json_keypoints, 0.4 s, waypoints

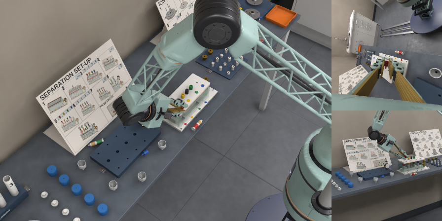R 617 162 163, -12 -77 -63, -4 64 -77, 14. Camera 30 1064 1492, 37 -50 -78, -80 -60 1
{"arm": {"points": [631.2, 253.8, 238.5, 618.1, 150.8, 176.1, 616.8, 172.4, 149.9]}}

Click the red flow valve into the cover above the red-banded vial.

{"arm": {"points": [624.6, 260.0, 221.0, 633.1, 150.7, 171.1, 622.8, 158.7, 155.9]}}
